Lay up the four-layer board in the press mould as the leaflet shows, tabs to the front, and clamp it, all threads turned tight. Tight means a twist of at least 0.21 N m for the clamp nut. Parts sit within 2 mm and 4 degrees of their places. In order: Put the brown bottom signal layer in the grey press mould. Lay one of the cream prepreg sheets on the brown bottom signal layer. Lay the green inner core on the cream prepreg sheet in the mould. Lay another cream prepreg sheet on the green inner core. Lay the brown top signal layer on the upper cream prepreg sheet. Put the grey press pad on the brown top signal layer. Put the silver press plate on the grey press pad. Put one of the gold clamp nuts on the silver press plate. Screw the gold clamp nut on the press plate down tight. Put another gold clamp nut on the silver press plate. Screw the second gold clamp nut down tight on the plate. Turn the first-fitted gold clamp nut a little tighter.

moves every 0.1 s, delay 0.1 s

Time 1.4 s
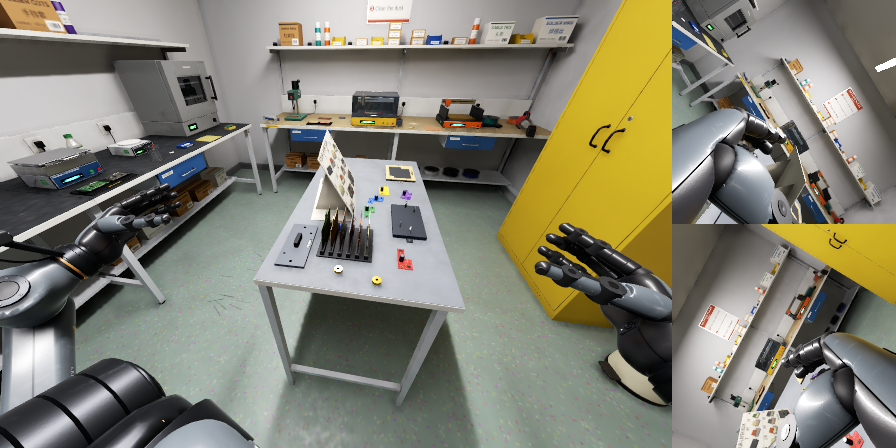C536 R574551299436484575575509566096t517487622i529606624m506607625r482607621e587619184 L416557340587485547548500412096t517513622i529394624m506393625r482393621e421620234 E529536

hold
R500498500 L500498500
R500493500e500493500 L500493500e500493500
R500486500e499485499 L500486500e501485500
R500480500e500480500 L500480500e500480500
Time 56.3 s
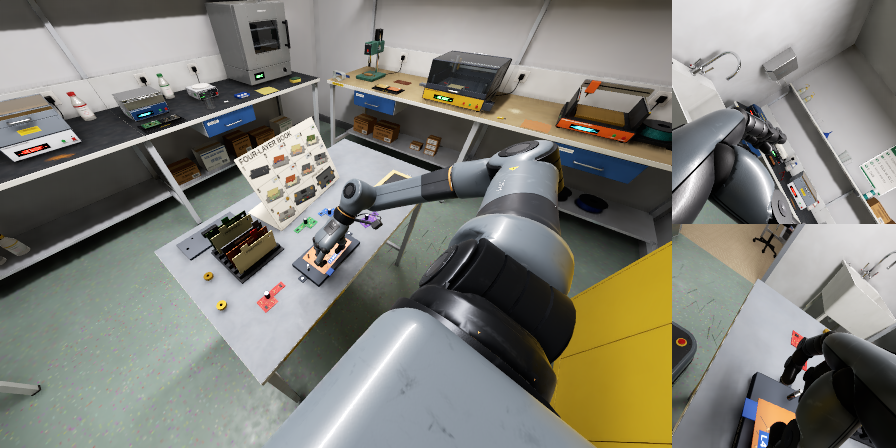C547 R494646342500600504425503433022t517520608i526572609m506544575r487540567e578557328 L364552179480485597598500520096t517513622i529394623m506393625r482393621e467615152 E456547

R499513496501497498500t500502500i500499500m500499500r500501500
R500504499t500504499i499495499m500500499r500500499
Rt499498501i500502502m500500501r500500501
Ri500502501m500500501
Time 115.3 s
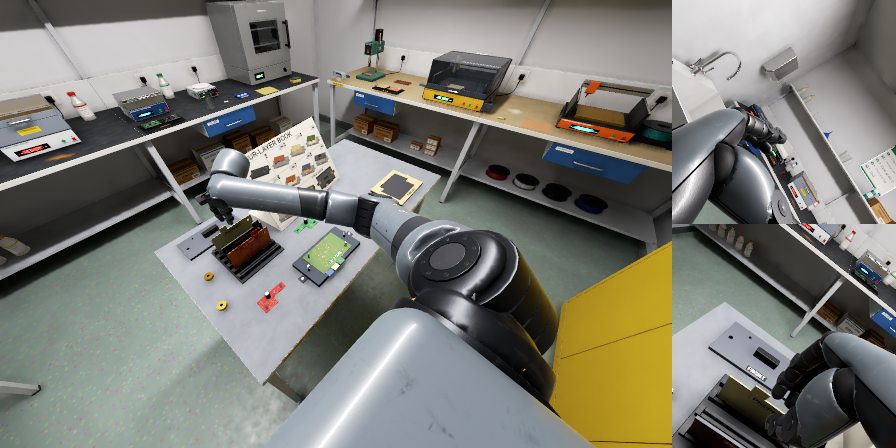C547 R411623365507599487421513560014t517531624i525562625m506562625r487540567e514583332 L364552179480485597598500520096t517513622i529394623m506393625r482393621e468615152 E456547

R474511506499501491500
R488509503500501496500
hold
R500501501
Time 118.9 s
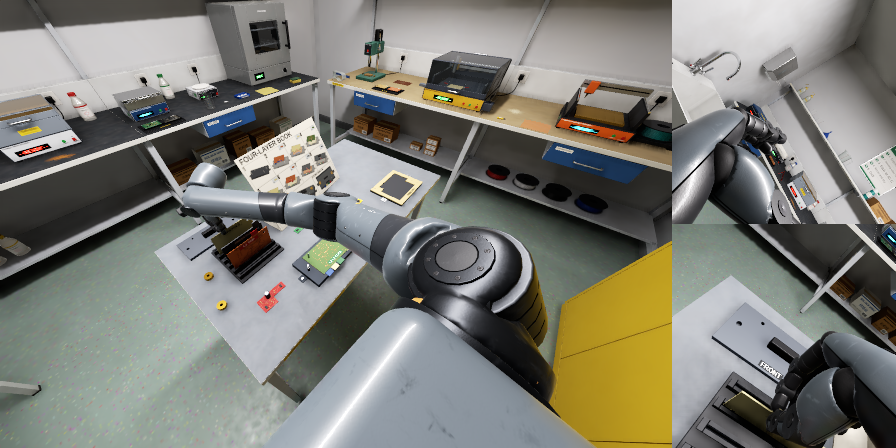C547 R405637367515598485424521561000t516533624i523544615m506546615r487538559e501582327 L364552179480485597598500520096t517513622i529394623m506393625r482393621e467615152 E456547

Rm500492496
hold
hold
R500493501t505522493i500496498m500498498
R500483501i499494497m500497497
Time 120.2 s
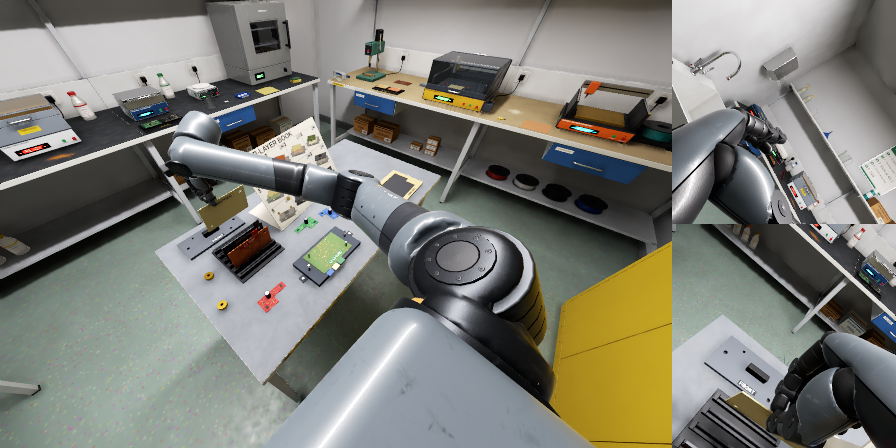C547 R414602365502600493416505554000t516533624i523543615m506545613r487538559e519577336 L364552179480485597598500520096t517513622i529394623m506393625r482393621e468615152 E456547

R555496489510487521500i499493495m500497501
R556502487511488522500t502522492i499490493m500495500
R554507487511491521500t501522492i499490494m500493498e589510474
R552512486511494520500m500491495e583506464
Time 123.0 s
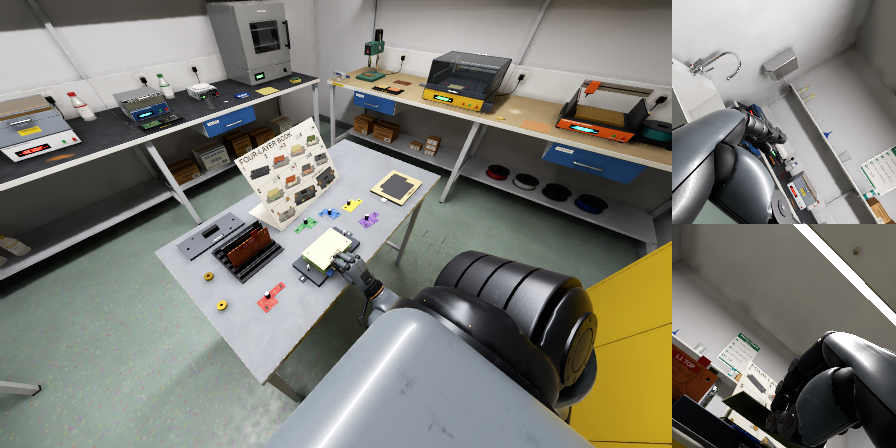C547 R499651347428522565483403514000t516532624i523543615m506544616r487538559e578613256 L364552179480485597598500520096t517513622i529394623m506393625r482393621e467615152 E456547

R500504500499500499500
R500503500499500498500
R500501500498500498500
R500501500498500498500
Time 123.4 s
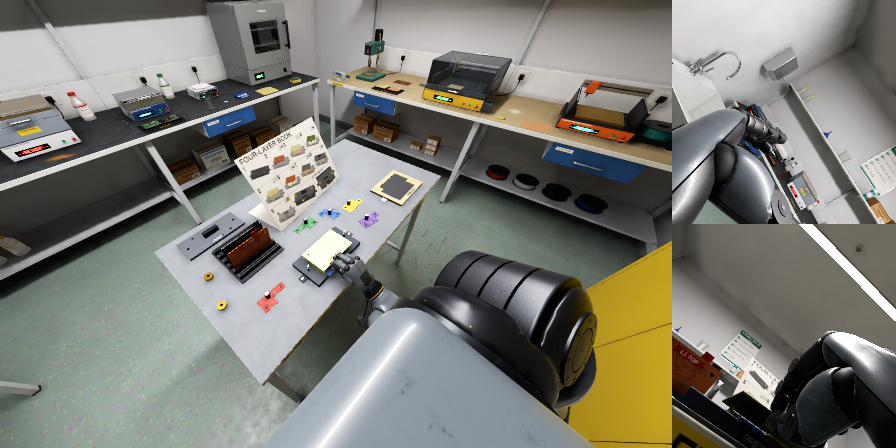C547 R499653347428525565480403516000t516532624i523543615m506544616r487538559e578613256 L364552179480485597598500520096t517513622i529394623m506393625r482393621e467615152 E456547

R500501500498500497500
R500501500498500497500
R500501500498500498500
R500501500499500498500
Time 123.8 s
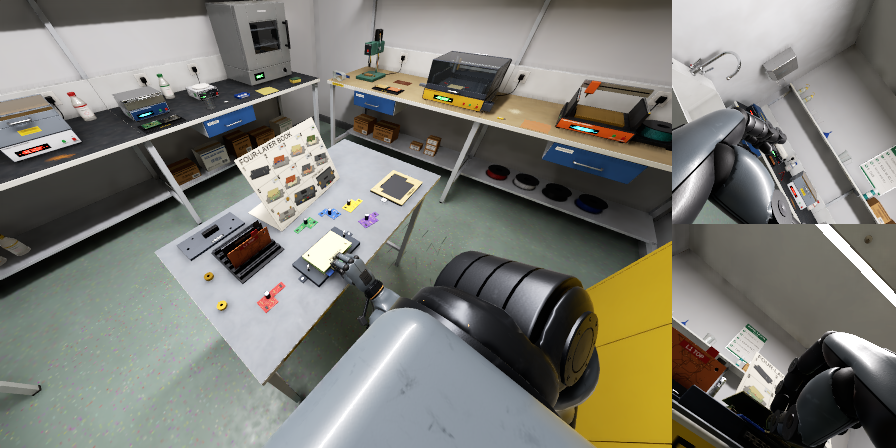C547 R499653347429530564477405519000t516532624i523543615m506544616r487538559e579612255 L364552179480485597598500520096t517513622i529394623m506393625r482393621e467615152 E456547

R500501500499500499500
hold
hold
Rt503514496i500499499m500499498
Rt500502500i500499500m500500499
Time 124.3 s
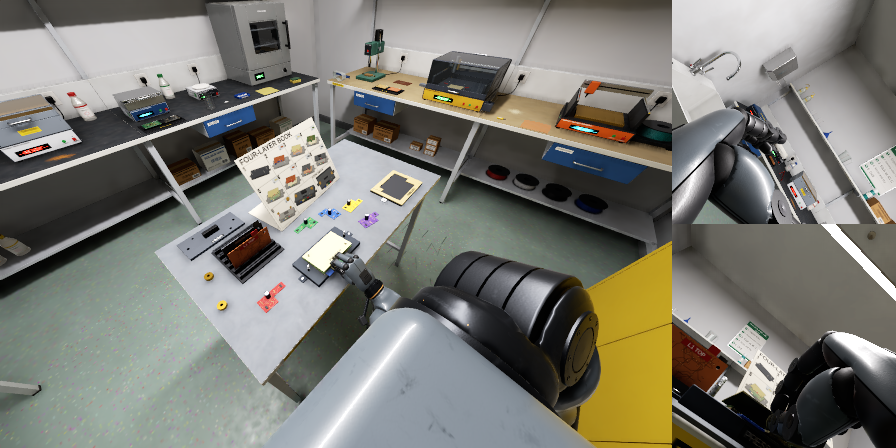C547 R499653347429531564476405519000t516532624i523543615m506545616r487538559e580611255 L364553179480485597598500520096t517513622i529394623m506393625r482393621e467615152 E456547

Rt500499500i500501500m500501500
Rt500498500i500501500m500501500
R504501497t500497500i500501500m500502501
R508501493t500497500i500501500
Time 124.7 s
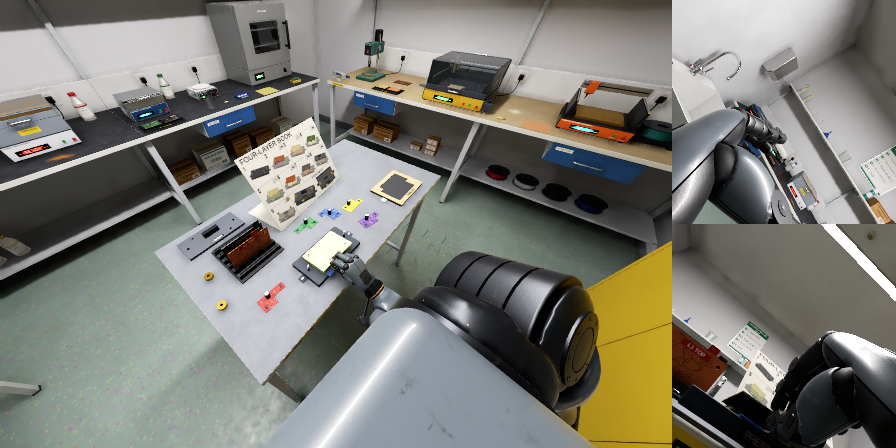C547 R499653347429531564476405519000t516532624i524545615m506546616r487538559e580611254 L364553179480485597598500520096t517513622i529394623m506393625r482393621e467615152 E456547

R511500491t500497500m500501500
R512498490499499499500t500496500
R506488492496497497500
R496476496492495495500m500501501
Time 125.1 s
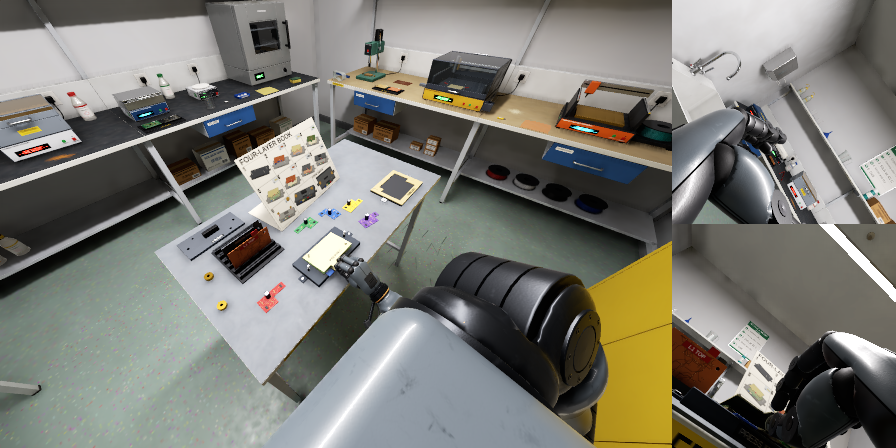C547 R504653343429533562474406521002t516529624i524546615m506548616r487538559e585607251 L364552179480485597598500520096t517513622i529394623m506393625r482393621e467615152 E456547

R481466504487493491500t500501500i501507505m500508505r500501504
R467460512483491488500t500502500i501509506m500511506
R459459515482491486500t500503500i501510507m500511506r500502506
R456461517482492484500i501509505m500507504
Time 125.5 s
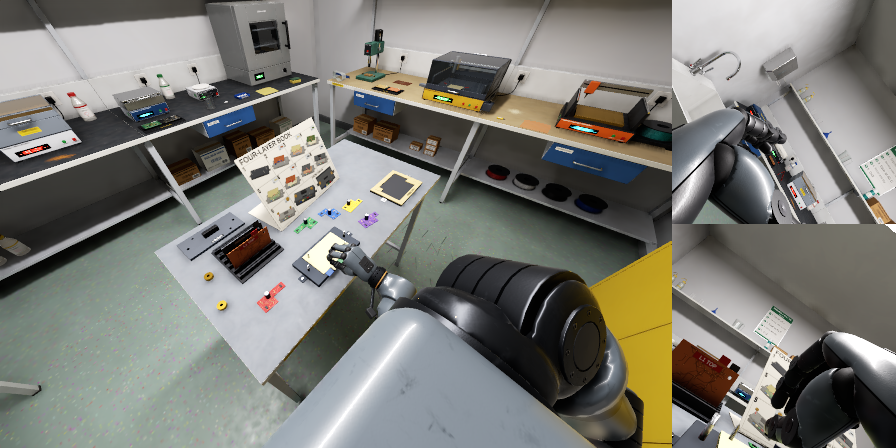C547 R493638345429555544458417536009t516529624i524553620m506556622r487538563e592601257 L364553179480485597598500520096t517513622i529394623m506393625r482393621e467615152 E456547

R454465518482493482500i501507503m500504502r500501503
R452470517482494481500
R451475517484496480500e477502579
R449479518485498479500i500501500m500501500e463500583
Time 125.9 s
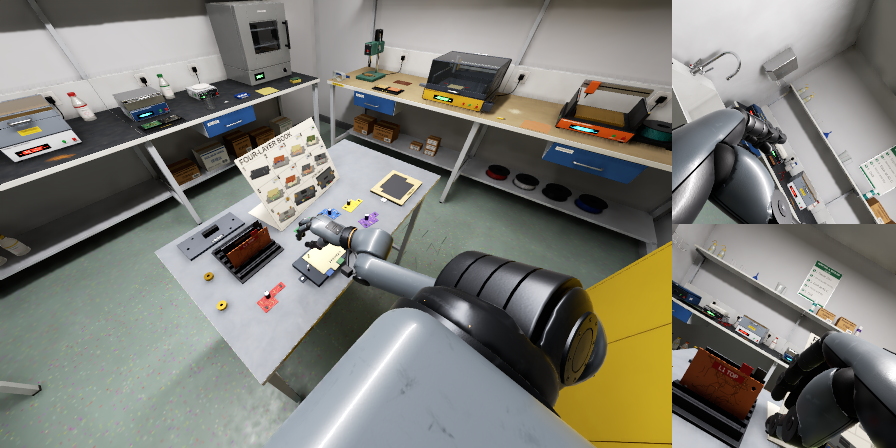C547 R472625351445581518434444550014t516531624i525561624m506561624r487540566e588601287 L364552179480485597598500520096t517513622i529394623m506393625r482393621e467615152 E456547

R450486517486500477500i500501500
R450491518488501476500
R451496518489502476500
R452500517491502476500
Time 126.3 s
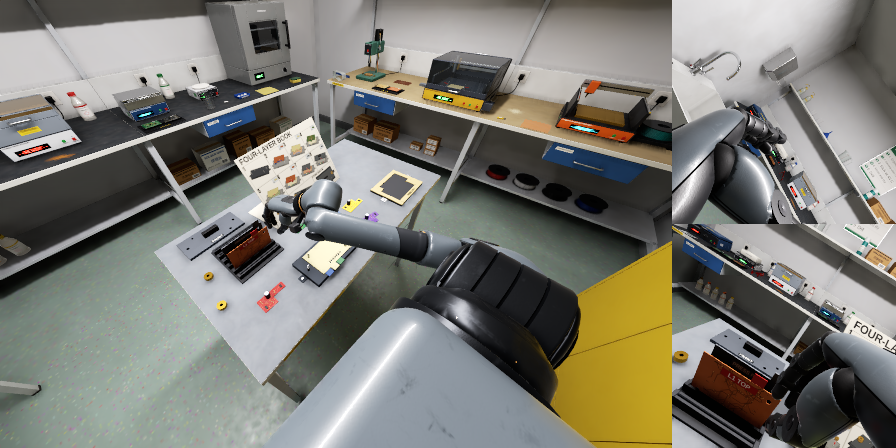C547 R451621357476597499420481557015t516531624i525562624m506562624r487540566e563597320 L364552179480485597598500520096t517513622i529394623m506393625r482393621e467615152 E456547

R453504514493503477500
R458507512494503479500
R469511509496502484500
R481513505498501490500
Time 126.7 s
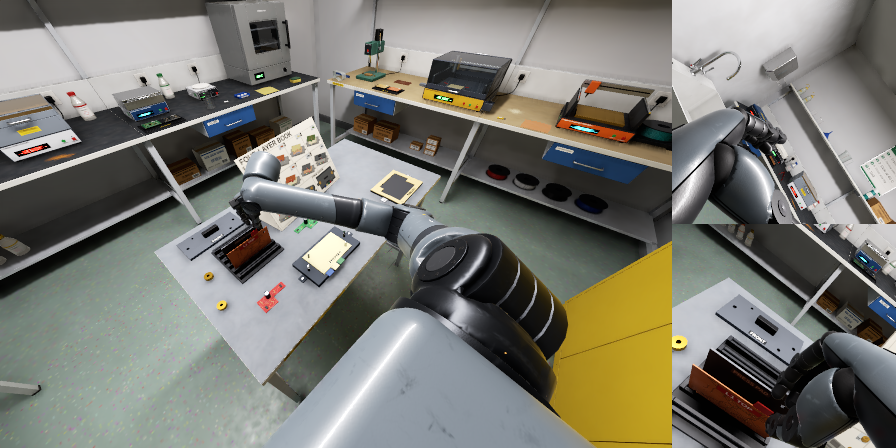C547 R433624363510599487422516561015t516531624i525562624m506562624r487540566e532590331 L364552179480485597598500520096t517513622i529394623m506393625r482393621e468615152 E456547

R492509502
hold
hold
hold
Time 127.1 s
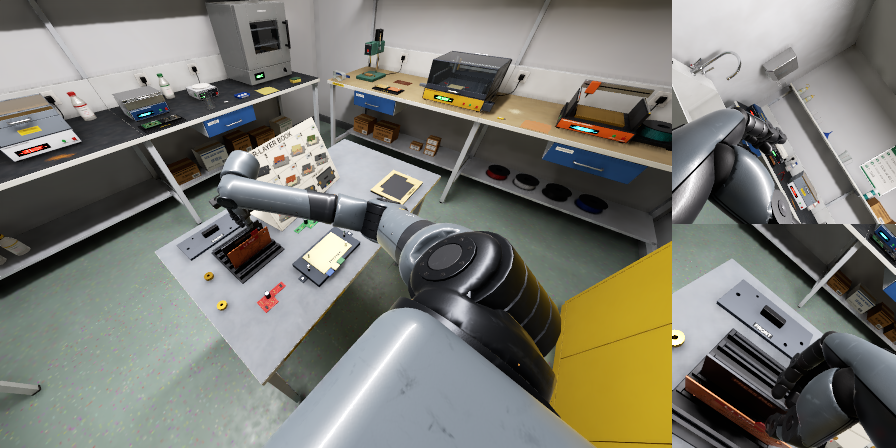C547 R430627364515598486423521561015t516531624i525562624m506562624r487540566e527590331 L364552179480485597598500520096t517513622i529394623m506393625r482393621e467615152 E456547

Rt500493500i499493500m500493500r500498494
Rt500488500i499486495m500487494
Rm500487494r500498494
Ri499490495m500489493
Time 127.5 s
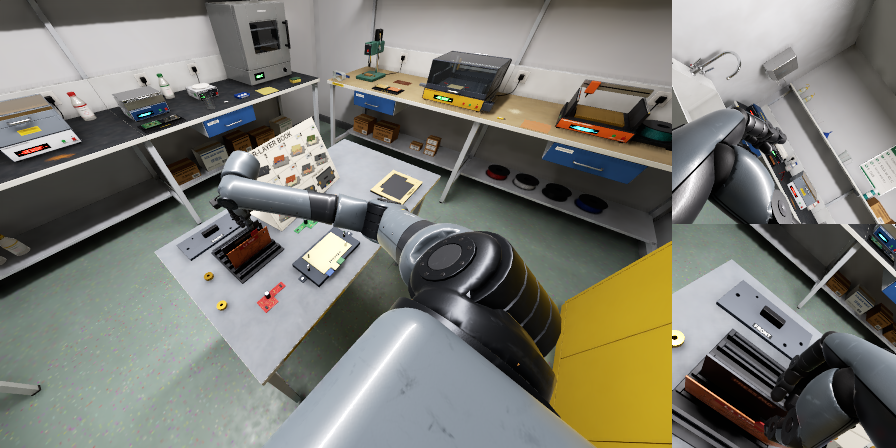C547 R430627364515598486423521561013t516523624i524553622m506553622r487538561e528590331 L364552179480485597598500520096t517513622i529394623m506393625r482393621e467615152 E456547

Ri499493495m500493494
Ri500494496m500495495
Ri500495496
Ri500497497
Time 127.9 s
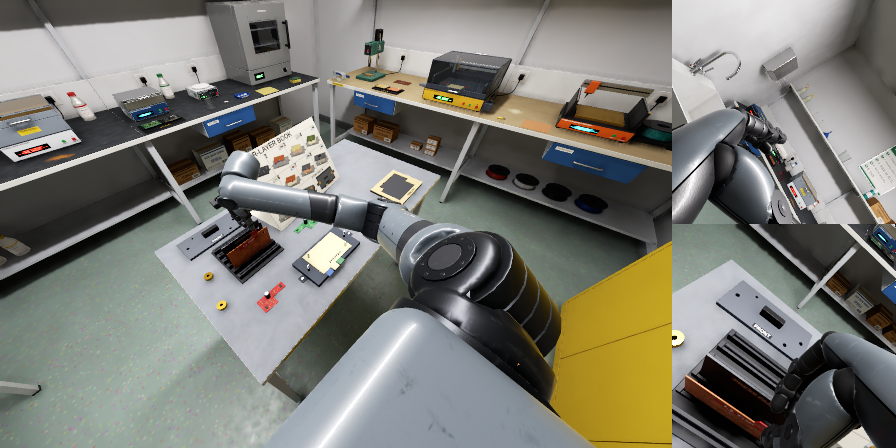C547 R430627364515598486423520561008t516519624i523543616m506544614r487537559e528590331 L364552179480485597598500520096t517513622i529394623m506393625r482393621e467615152 E456547

hold
hold
R501508501
R502517501500501499500
R502520501
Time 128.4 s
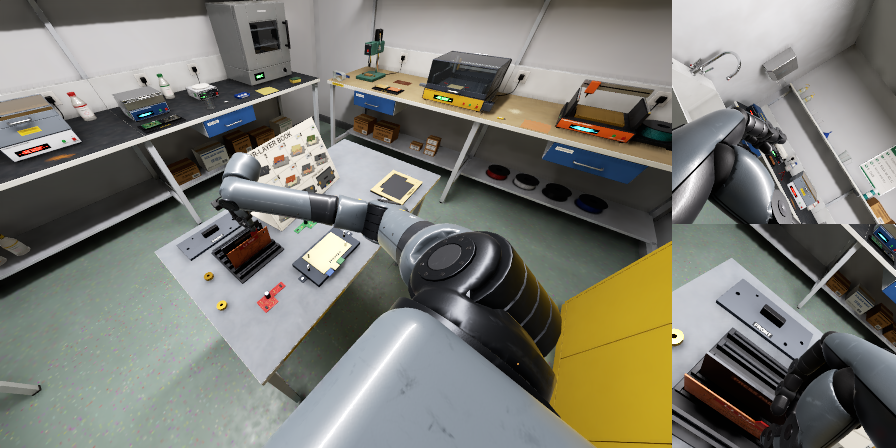C547 R430630364515598486424521561007t516519624i523541614m506544614r487537559e528591330 L364552179480485597598500520096t517513622i529394623m506393625r482393621e467615152 E456547

R501518500
R502515498
R503510497
R502505498
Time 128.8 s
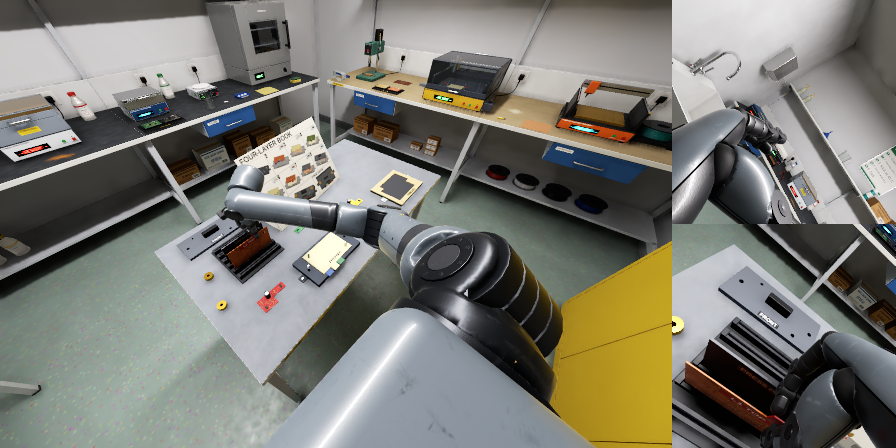C547 R431637363516598486424521562007t516519624i523541614m506543613r487537559e529593329 L364552179480485597598500520096t517513622i529394623m506393625r482393621e467615152 E456547

R501502499
Ri500499500m500501501
Ri500499499
Rt500514499
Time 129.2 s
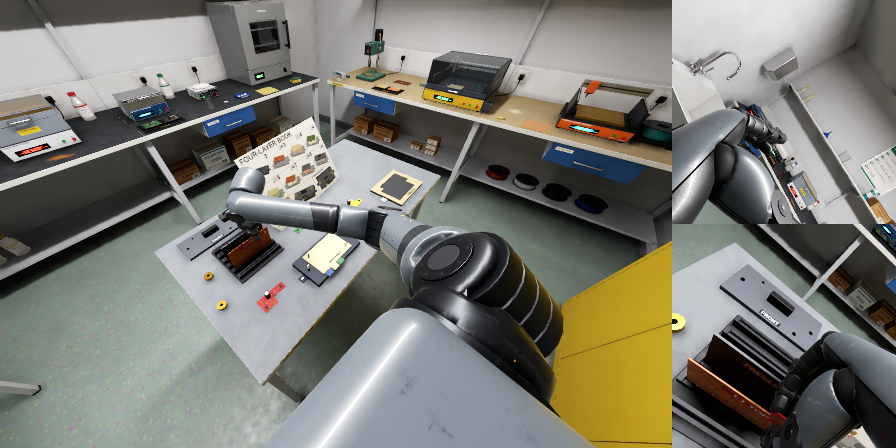C547 R431637363516598486424521562007t516519624i523541614m506543614r487537559e529594329 L364552179480485597598500520096t517513622i529394623m506393625r482393621e467615152 E456547

Rt501521498m500501500
Rt501521498i500499500
Rt502521496
Rt503523494i500497499
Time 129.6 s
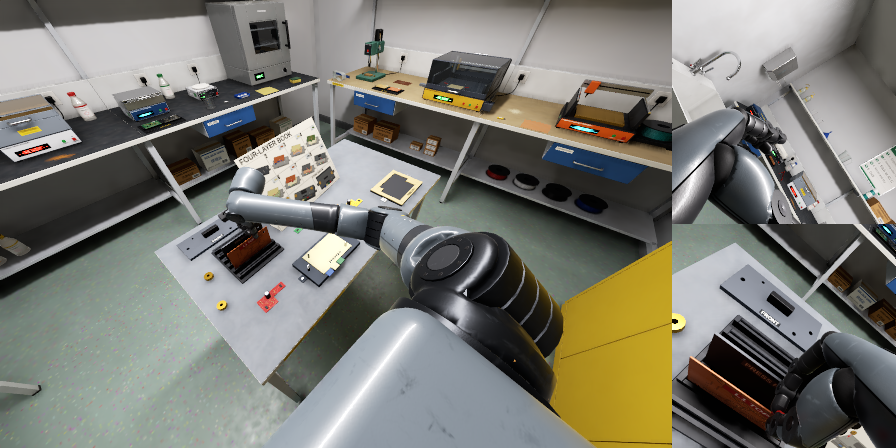C547 R431637363516598486424521562000t516532624i523543615m506545614r487537559e529594329 L364552179480485597598500520096t517513622i529394623m506393625r482393621e467615152 E456547

Rt503523493i500494497m500499499
Ri499491495m500496498
Rt502522492i499490494m500494497
Ri499490493m500492496
Rt501522492i499489492m500491495
hold
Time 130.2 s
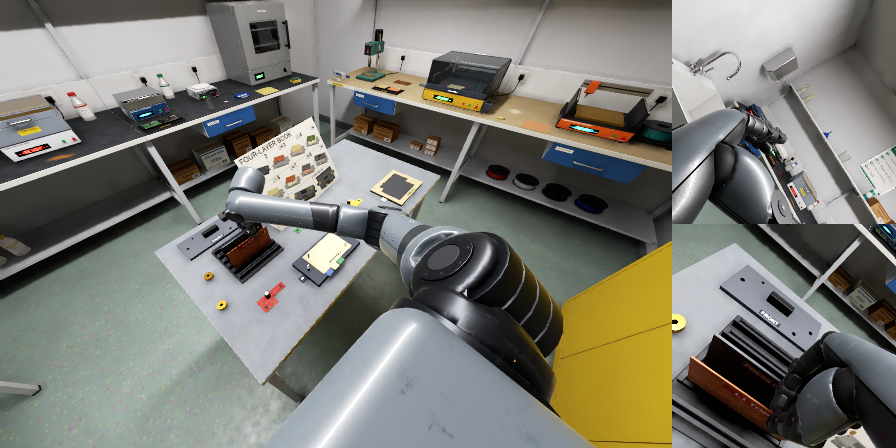C547 R431637363516598486424521562000t516532624i523543614m506544614r487537559e529593329 L364552179480485597598500520096t517513622i529394623m506393625r482393621e467615152 E456547

Rt504522492i500497498m500499498
Ri500496497m500499498
R500500500i500494496m500498497
R500493500i499491494m500496496
R500485501t503521493m500493496
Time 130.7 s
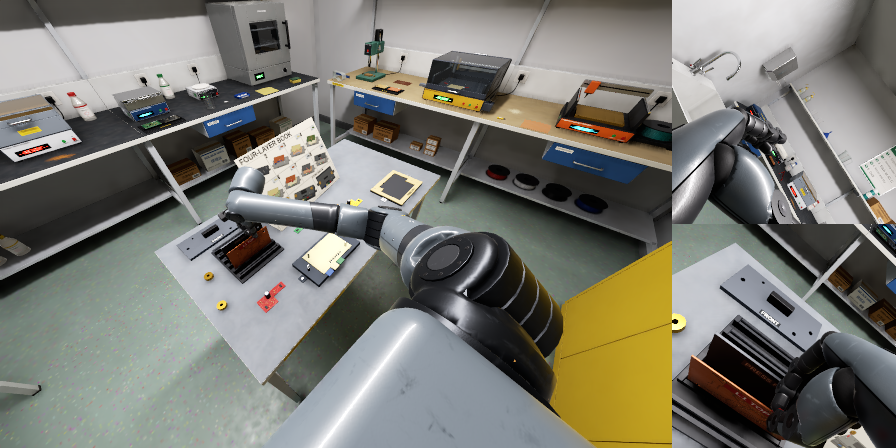C547 R431637363516598486424521562000t516533624i523544615m506546614r487537559e529593329 L364552179480485597598500520096t517513622i529394623m506393625r482393621e467615152 E456547

R500476501t502521493i499490494m500491495
R500470500
R501459500501500501500t504521493i500496498m500498499
R506452500501499504500i500494497m500497499
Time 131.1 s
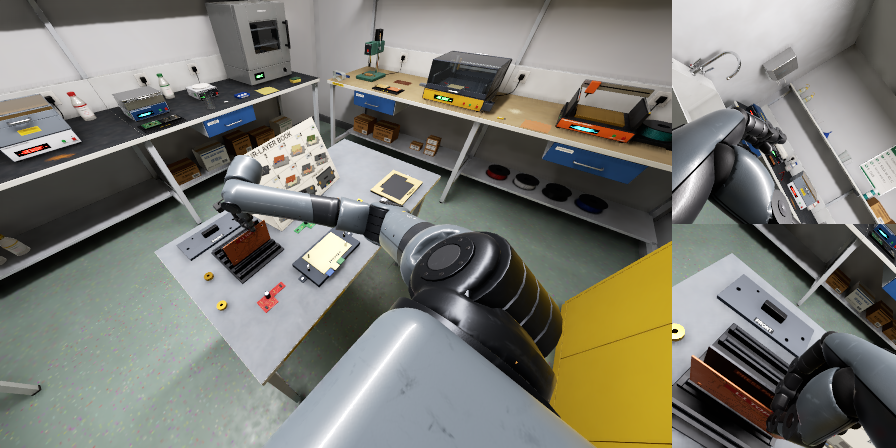C547 R432625363515598486424521562000t516532624i523543615m506545614r487537559e529590331 L364552179480485597598500520096t517513622i529394623m506393625r482393621e467615152 E456547

R521460498502497512500t503522493i499492495m500496498
R536474497504496521500i499490494m500494497
R546486496507496525500t502521493i499489492m500493495
R548495496508496525500t501522493m500492494
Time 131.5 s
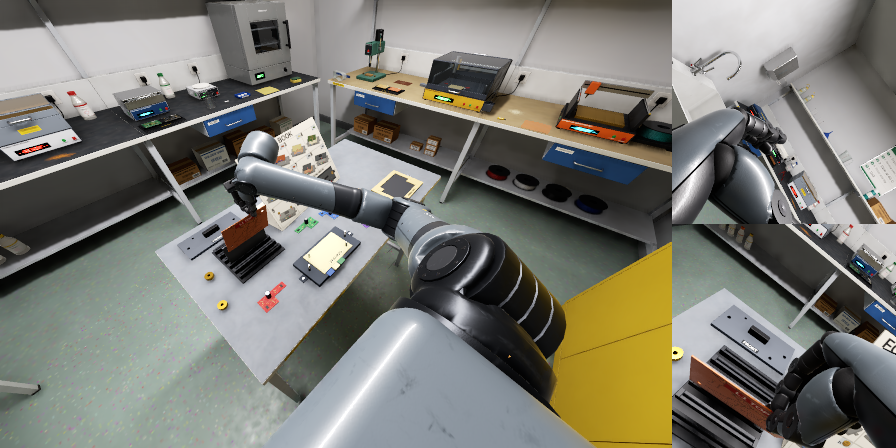C547 R442610363493599492419499559000t516533624i523543615m506545615r487537559e553593327 L364552179481485597598500520096t517513622i529394623m506393625r482393621e468615152 E456547

R546502495509497524500
R545507494511498524500
R546513494513500523500
R548518494514501523500
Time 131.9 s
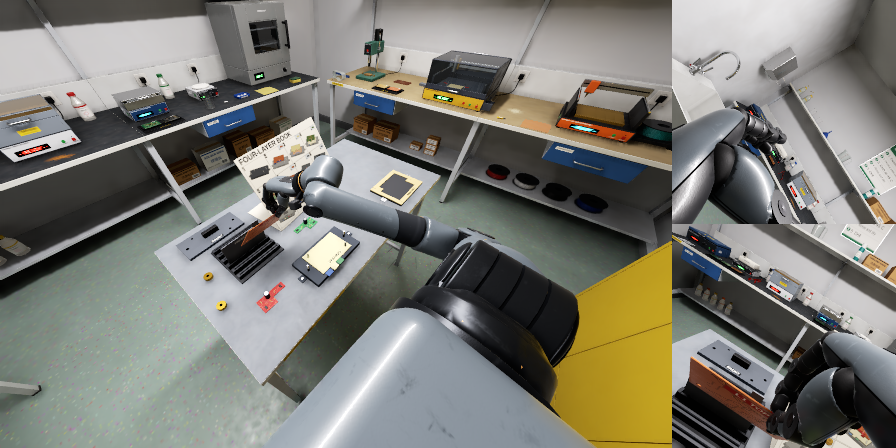C547 R461611361457590507425460553000t516532624i523543615m506545614r487537559e581599303 L364552179481485597598500520096t517513622i529394623m506393625r482393621e467615152 E456547

R548523494515502522500
R548528495517504521500
R547532495518506520500
R544535495517507519500
